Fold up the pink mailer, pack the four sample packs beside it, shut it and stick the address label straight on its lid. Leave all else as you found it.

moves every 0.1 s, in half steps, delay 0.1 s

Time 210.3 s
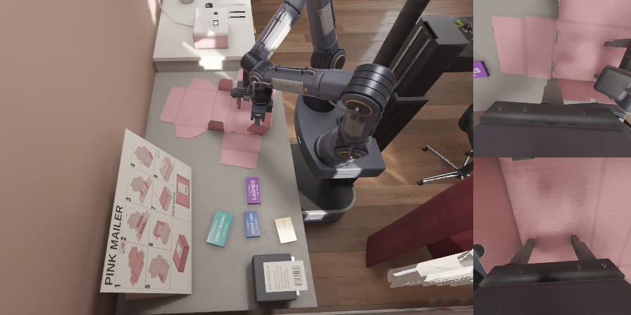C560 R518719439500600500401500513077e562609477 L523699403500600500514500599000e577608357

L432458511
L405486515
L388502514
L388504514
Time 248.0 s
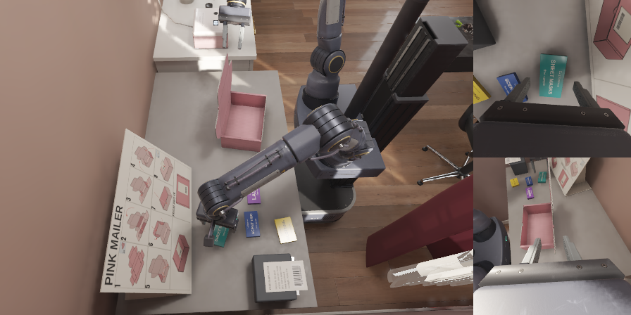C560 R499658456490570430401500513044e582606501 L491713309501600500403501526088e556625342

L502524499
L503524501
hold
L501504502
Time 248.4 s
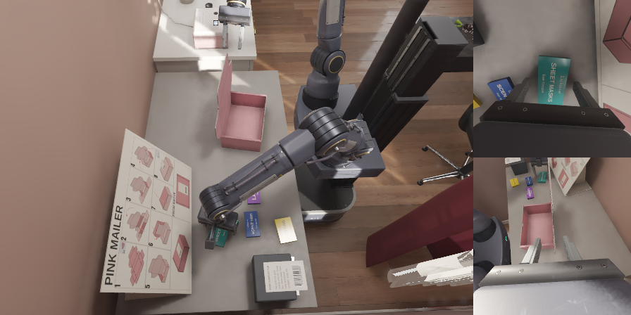C560 R499658456490570430401500513044e582606501 L491719309501600500403501526088e555627341

hold
L501498502500500500462
hold
hold
hold
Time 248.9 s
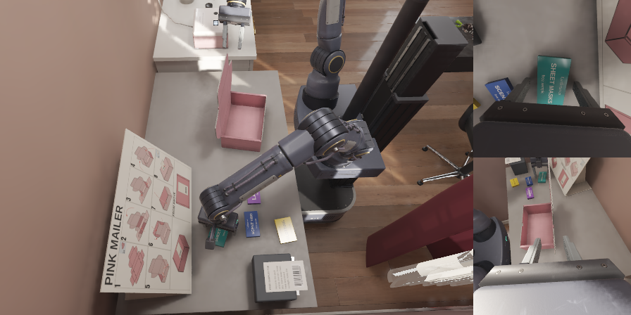C560 R499658456490570430401500513044e582606501 L491719309500600500403500526074e555627341

hold
L502498499
hold
hold
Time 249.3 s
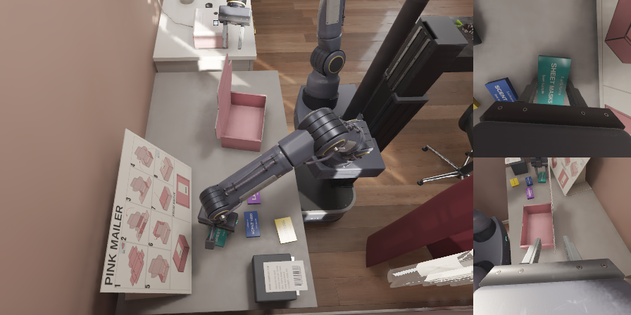C560 R499658456490570430401500513044e582606501 L491719309500600500403500526057e555627341

hold
L501452502
L502404503
L505380514
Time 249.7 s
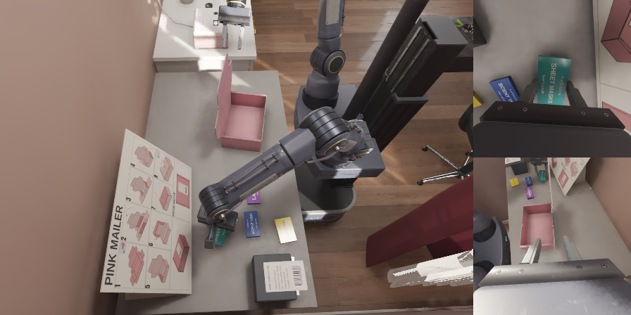C560 R499658456490570430401500513044e582606501 L491710309500600500403500526057e557624342

L511392529500504500500
L518420561500520500500
L526452589500540500500
L529482604500552500500
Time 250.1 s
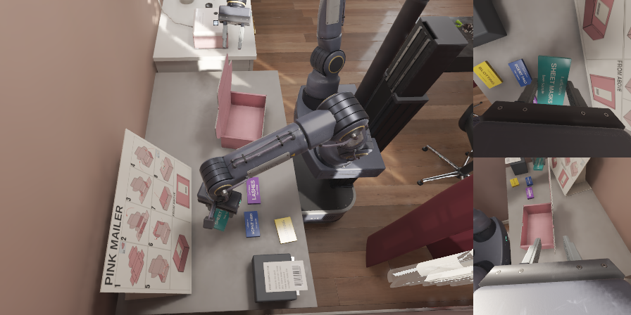C560 R499658456490570430401500513044e582606501 L494693321500600499408500540057e566616347

L530496610500558500500
L531500615502560499500
L531500615502560499500
L530500613500560500500
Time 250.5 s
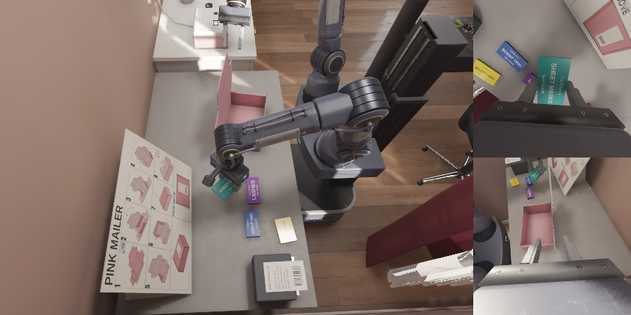C560 R499658456490570430401500513044e582606501 L501693347500600500437500578057e575611351

L533502614500562500500
L532500609502558499500
L530498610502554499500
L530498613500552500500
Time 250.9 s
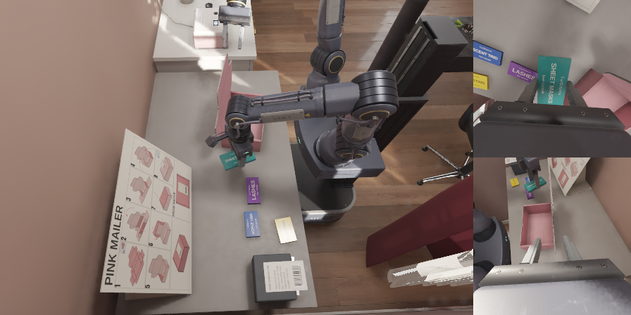C560 R499658456490570430401500513044e582606501 L507693371500600500475500597057e579608353

L529500616500550500500
L522500612500536500500
L517500612502522499500
L514500615502516499500
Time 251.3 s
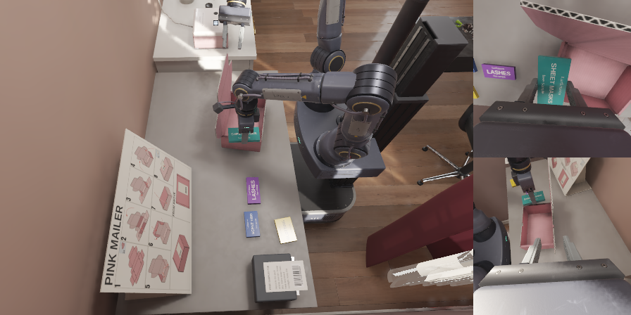C560 R499658456490570430401500513044e582606501 L511693392500600499497501600057e577608358

L512500616500516500500
L511502617500516500500
L510506612500514500500
L510526598503512501500
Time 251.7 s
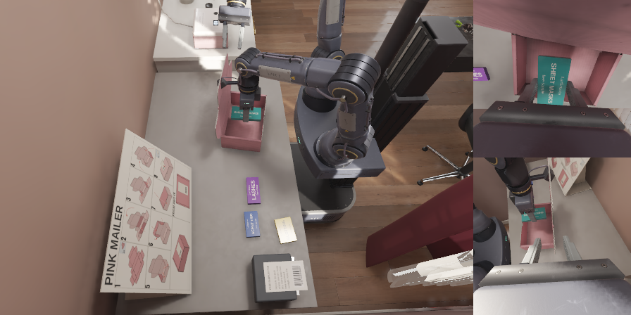C560 R499658456490570430401500513044e582606501 L513694416500600499508501600057e569609368

L507552580503512501500
L505584545
L500598514
L499576498
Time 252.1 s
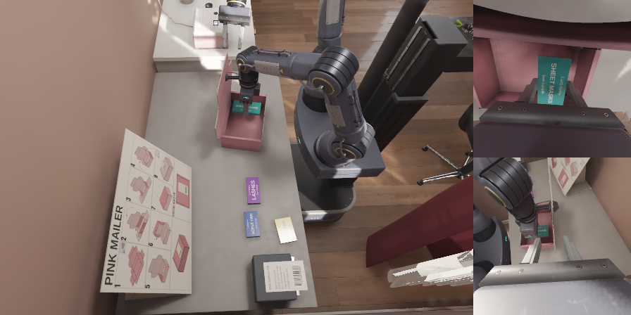C560 R499658456490570430401500513044e582606501 L514710427501600500513500599057e560613377

L501546497
L502526499
L501522497
L501514497
